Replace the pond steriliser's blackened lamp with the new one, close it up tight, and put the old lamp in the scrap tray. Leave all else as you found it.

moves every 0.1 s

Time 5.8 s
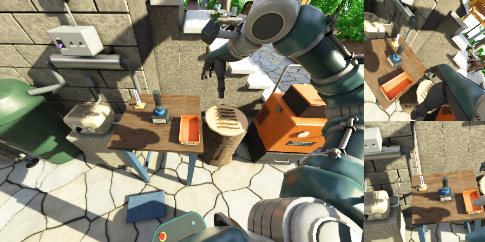C549 R528558342500600501468499595096t515488623i521606624m504606625r487607622l472604602e606551300

R499499498
B501498504
B503493513
B505486526
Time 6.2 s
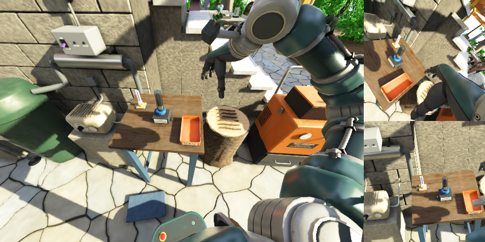C549 R528558342500600501468499595096t515488623i521606624m504606625r487607622l472604602e606551299

R500501501 B508479539
B511473550
B513469560
B515466567
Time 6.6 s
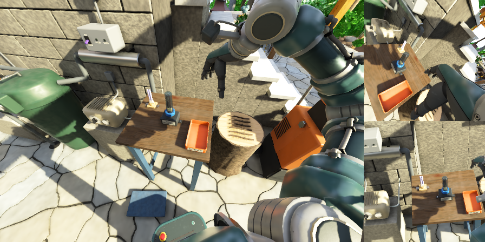C549 R528558342500600501468499595096t515488623i521606624m504606625r487607622l472604602e606551296

B517463572
B518461574
B517461575
B517462574
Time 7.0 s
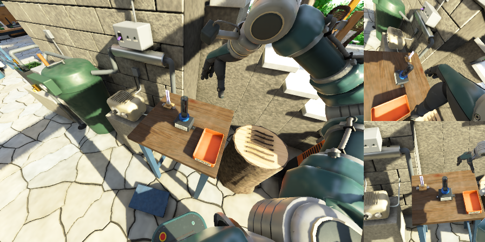C549 R528558342500600501468499595096t515488623i521606624m504606625r487607622l472604602e605551296

B515464570
B514467563
B512472555
B510478545
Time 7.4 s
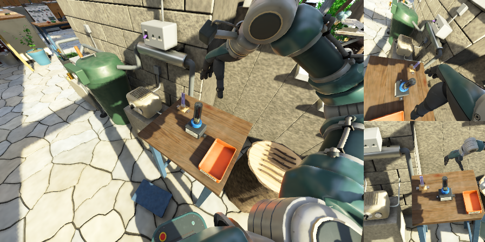C549 R527558342500600500468500595096t515488623i521606624m504606625r487607622l472604602e605551297

B507483533
B504489520
B502496508
hold
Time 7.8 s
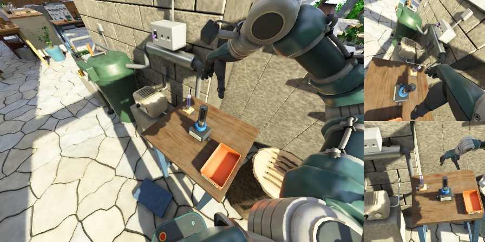C549 R528558341500600501468499595096t515488623i521606624m504606625r487607622l472604602e605551299

hold
hold
hold
hold
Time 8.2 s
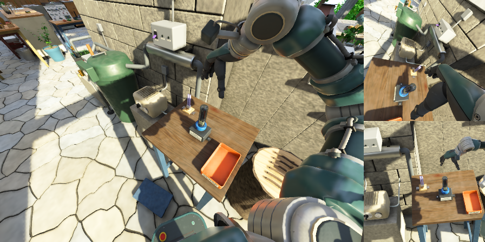C549 R528558342500600501468499595096t515488623i521606624m504606625r487607622l472604602e606551300

hold
hold
hold
R499500498
Re504498496
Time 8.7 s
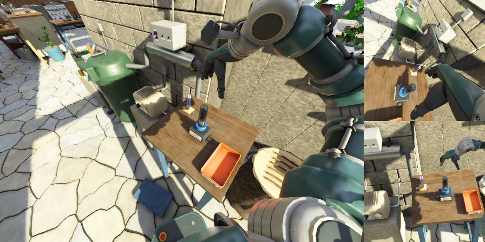C549 R528559342500600501468499595096t515488623i521606624m504606625r487607622l472604602e606552300

hold
Re506492493
Re508490491
Re508487491
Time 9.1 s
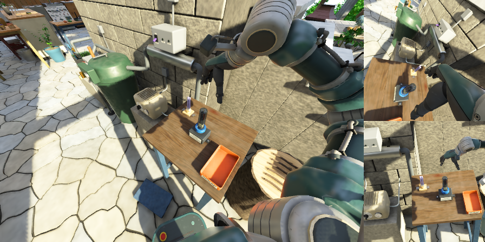C549 R528564342500600501468499595096t515488623i521606624m504606625r487607622l472604602e607554298

Re507487491
Re507486491
Re507485490
Re507486491
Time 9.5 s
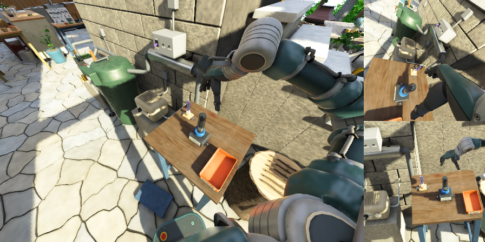C549 R528573342500600501468499595096t515488623i521606624m504606625r487607622l472604602e609556295

Re506487492
Re506486492
R499499498e506484491
Re506484492
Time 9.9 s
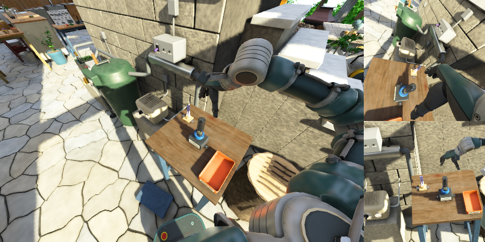C549 R528581342500600501468499595096t515488623i521606624m504606625r487607622l472604602e611557292

Re504487493
Re504491494
R499499498e503494495
Re503496497
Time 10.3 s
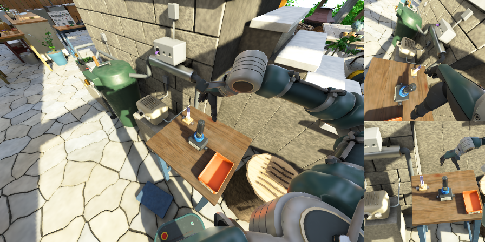C549 R528585342500600501468499595096t515488623i521606624m504606625r487607622l472604602e612557291

hold
hold
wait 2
Ri501500500r500494501l500499500
Ri502500500m501500500r500467498l502482507
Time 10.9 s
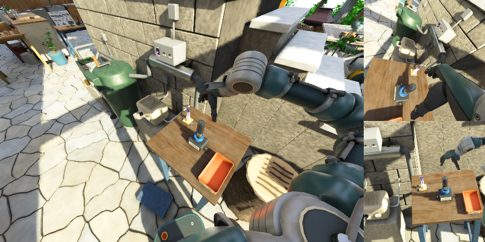C549 R528585342500600501468499595096t515488623i521606624m504606625r487605622l472604603e612557291

Rm502500500r502439474l505451500
Ri502500500m502500500r502447453l507439474
Rr504473453l505459452
Rl503486463
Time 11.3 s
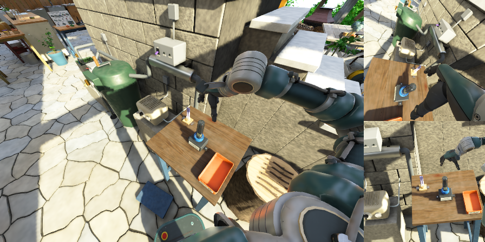C549 R528585342500600501468499595096t515488623i524605624m506606625r490541578l478538578e612557291

Rr500499492l500500483
Rr500500498
R501502499500502501500t500505501i500492501m500495500r500500496l501501497
R505509499500506504500t500510501i500487501m500489500
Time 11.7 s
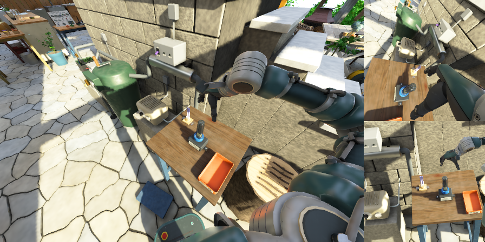C549 R528586342499600501469499595096t515489623i524603625m506605625r490540568l479539561e612557290

R511520498501512508500t500508501i500494500m500488500
R517530498502519512500t500506500i500496500m500495500
R519536498503523514500t500501500i500499500
R517538499503524514500t500513501i499492501m500495500r500500499l500500499
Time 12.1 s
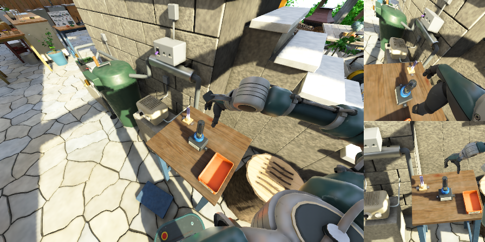C549 R534598342484599506495494600081t515498624i524594625m506595625r490540566l479539560e618557278

R514539499503523514500t500502500i500499500m500498500r500501500l500500499
R511542498503522514500t500511500i500495500m500495500r500500499
R509545497502522514500t500497499i500502499m500501500r500500501l500500501
R507547498502523514500i500502500m500501500
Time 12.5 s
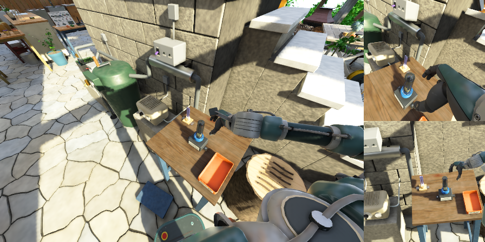C549 R539617343467593518530492595068t515507625i524589625m506591625r490540566l479539559e620557273

R505548499502523513500
R503548498503522513500
R502543498503519511500r500500499
R501532498502515509500
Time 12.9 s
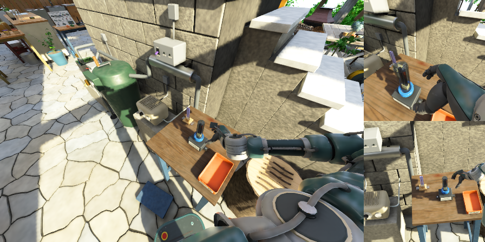C549 R541637343458584533558498581075t515502624i524592626m506592625r490540567l479539560e617564281

R500519498501510506500
R500507498
R500501499
hold
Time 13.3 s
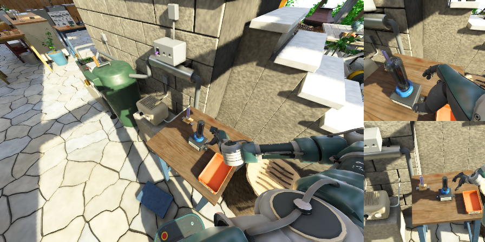C549 R541643342456582537565500576076t515502624i524592626m506592625r490540566l479539560e616567283

hold
hold
hold
R498498498
hold
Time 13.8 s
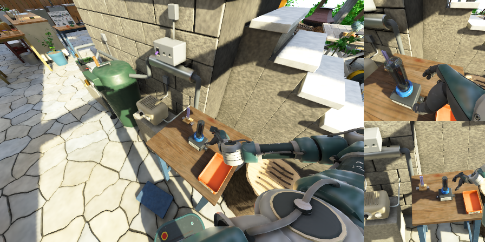C549 R541642342456582537565500576076t515502624i524592626m506592625r490540566l479539560e616567283

hold
hold
R497501501500503500500t500502501i500501500
R494504504500507500500t500512501i500496500m500495500r500500499l500500499
R490508507500511499500t500502500i500499500m500498500r500501500
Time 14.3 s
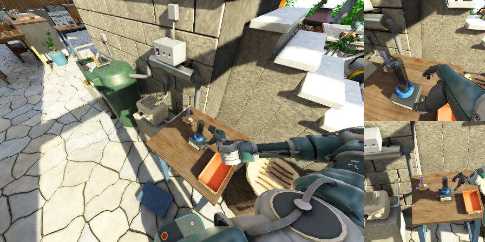C549 R540643344458582539569501573071t515506625i524592626m506591625r490540566l479539560e614569286

R488511508500515499500t500506500i500497500m500496500
R486512509500516500500t500496500i500499500m501500500r500500501l501500500e475523528
R486511510500516500500e473521527
R487511510500516499500m500501500
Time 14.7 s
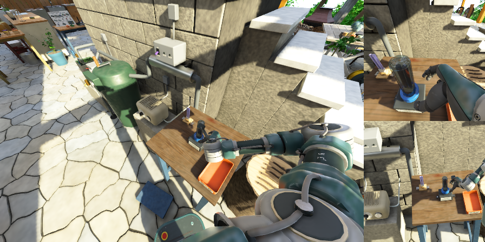C549 R535648348468582548584501555068t515506625i524589626m507589625r490540566l479539559e604580298

R487511510500517499500
R486511510500517499500e472531513
R486511509500516499500e474532508
R489509506500512500500e479524504
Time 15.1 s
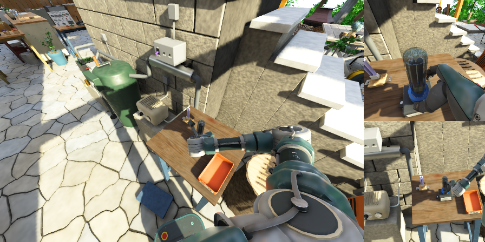C549 R530653353482582554595500532070t515505625i524589626m506589625r490540566l479539559e591592304

R492505505501508500500e486515502
R496502502501504500500
hold
R500499499500500500500
hold
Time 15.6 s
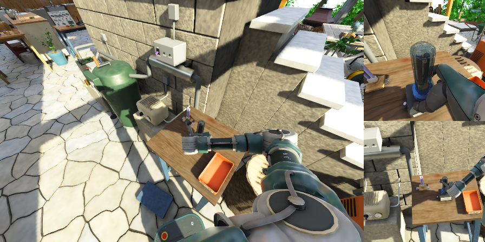C549 R528655355486582556597500525070t515505625i524589626m506589625r490540566l479539559e587597305

Ri500499500m500497500
R499499498t500502500i500496500m500495500
Rm500495500e500504497
R499500498i500496500m500495500
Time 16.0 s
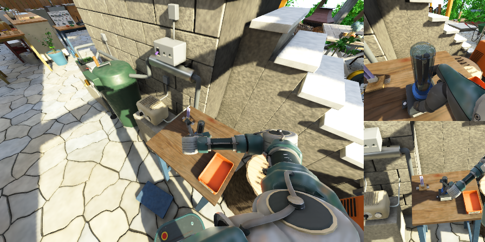C549 R528655354486582556597500525064t515506625i524586626m506584625r490540566l479539559e587597305

Rt500502500i500496500m500495500
R499499499t500502500i500496500m500495500
Rt500502500i500496500m500495500
Rt500502500i500495500m500499500
Rt500503500i500495500
Ri500498500
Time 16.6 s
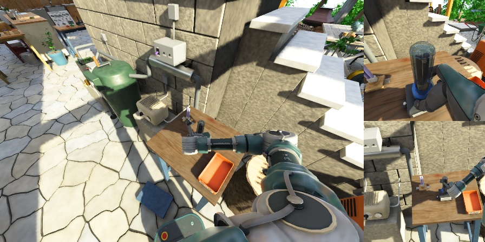C549 R528655354486582556597500525055t515510625i524579626m506580626r490540566l479539559e587598304

Rt500503500i500500499
Rt500503500
R499499499500499500500t500504500
R500499499500495500500t500509499i499495500m500494499r500500499
R501499499500489500500t502530494i499484498m500484496r500500497l500500498
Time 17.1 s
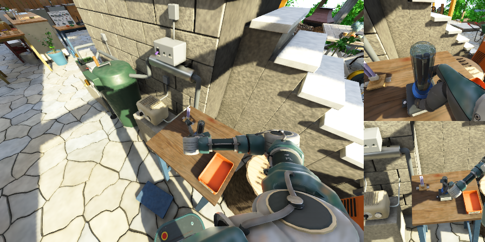C549 R528655354483582554595500530052t516513625i523579625m506580625r490540566l479539559e588597304

R501499499500484500500t504548483i498474494m499475491
R501499500501481500500t504553478i498472493m499473490r500500497l500500497
R502499500501477501500t503554477i497470492m500472490r500500497
R503498501500473501500r500500497l501501498
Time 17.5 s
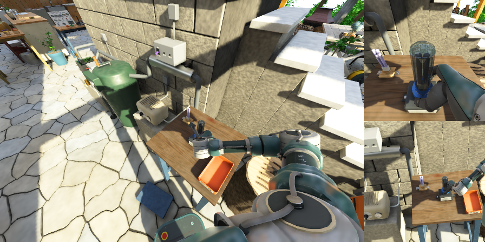C549 R528655355467582547582500557048t517515625i523577625m506578624r490540562l479539556e597591300

R503498502500468501500r500500497l501501498
R503498502500463501500t502554476i498471492r500500497l500501498
R503498502500461501500
R502498503500461501500r500501497l500500498e520469484
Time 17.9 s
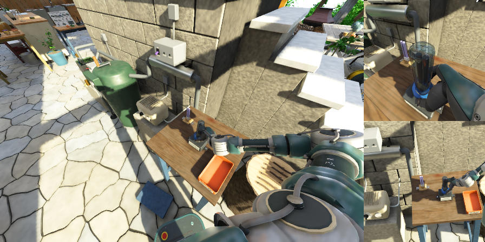C549 R528655355448582523540500592048t515515624i525577625m507579625r490540559l479541553e609579291

R502498503501461500500
R502498503501463500500m499471490l500501498
R501498503501473501500
R501498502501482501500t505553477r499501499
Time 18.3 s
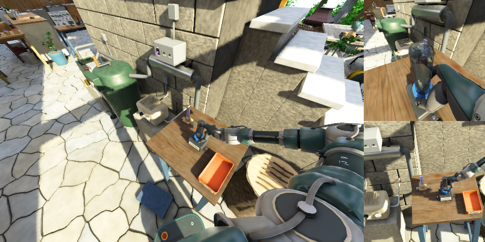C549 R528655355443582496494501600048t515515624i525577625m508579625r490541557l478541551e612571289

R500498501501486501500
R499498501501487501500
R499498501501488501500t506553477m498470489r500502499
R499498502501486500500
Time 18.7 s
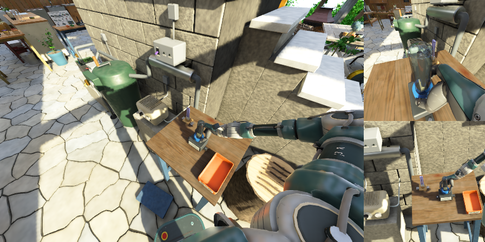C549 R528655355444582485474500597048t515515624i525577625m507579625r490543556l478542551e609565295

R499498503501480500500e478475530
R499498503501475501500e476484528
R499498503500470501500e477495525
R498497503501465500500
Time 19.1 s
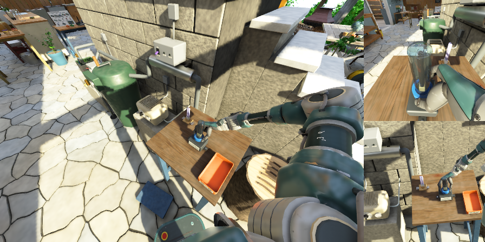C549 R528655356455582464438500578048t516514624i525577625m507578625r490543555l478542551e599557307

R497497503501462500500
R497497503501462501500
R497498503500462501500
R497498503500461501500e472543513
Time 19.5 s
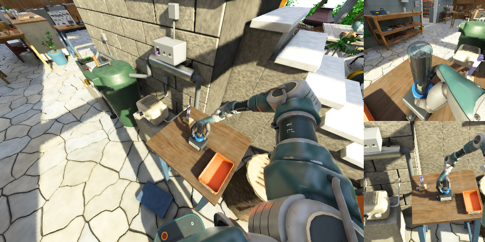C549 R528654356482582446405500532048t516514624i525576625m507578625r490543555l478542551e583560319

R497498502501465501500e477545508
R499498502501471500500m498473490
R499498501500481500500
hold
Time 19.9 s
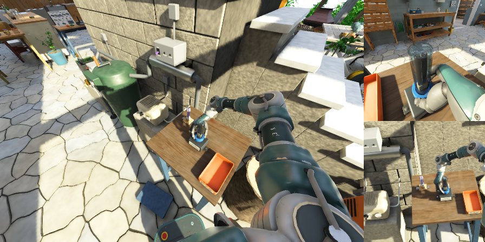C549 R528655356503582443400500496048t517514624i525577626m505578625r490543555l478542551e573572323

hold
hold
R499499501500492500500t503551479i497472492m500473490
R497499501500482500500t502547483i497474493m500475492
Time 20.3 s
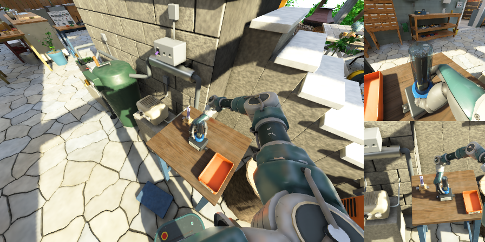C549 R528655356507582443401500487048t517515624i525578626m506578626r490543555l478542551e570573324

R496499501501472500500t502544485i497475493m500476492
R496499500501465500500t501542487i497477494m500478493
R496500499500462500500t501540488i497477494
R496500498500460500500t500538488i497478494m500478493
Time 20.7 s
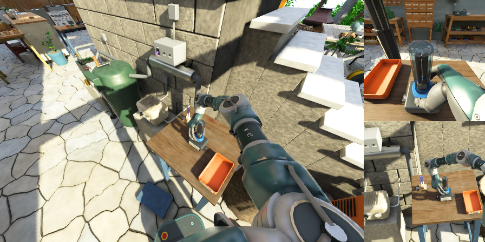C549 R528655356535582454421500439049t517515624i524578626m506579626r490543555l478542551e551578328

R496500497500460500500t500537489i497478495m500479493
R497500496500460500500t499536490
R497500495500460501500e483492502
R497500495500460501500
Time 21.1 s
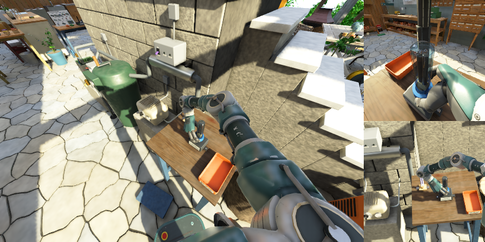C549 R528654356555582482469500405049t516515624i524579626m506579626r490543555l478542551e540576329

R498500495500460501500t499535490i498478495m500479494
R499500494500460500500t500535491
R500500494500460500500e502487502
R500500494499460501500i498479495e507488501
